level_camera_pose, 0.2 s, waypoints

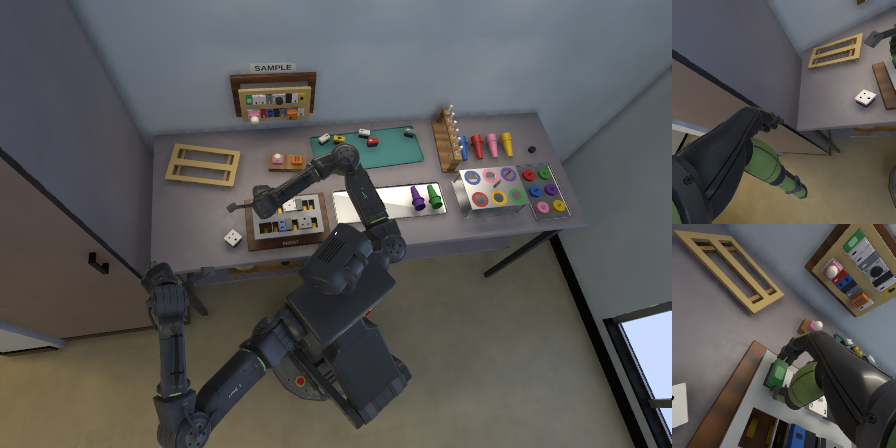R -132 1297 669, 0 100 0, -16 0 99, 39, tips 14 19 124, 24 73 126, 7 74 125, -10 43 56, -22 42 50. L -318 1072 300, 0 100 0, 63 0 -77, 96, tips 15 12 123, 21 -106 124, 4 -106 125, -13 -107 122, -28 -104 102. Base. Camera 1377, 10 90 42, 99 -11 0
R467824417500600500484500599039t500500500i500500500m500500500r500500500l500500500 L420768325500600500563500423096t500500500i500500500m500500500r500500500l500500500 B500500500

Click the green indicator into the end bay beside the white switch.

R467827417500600500484500599024t506547480i496474492m499476490l501499500
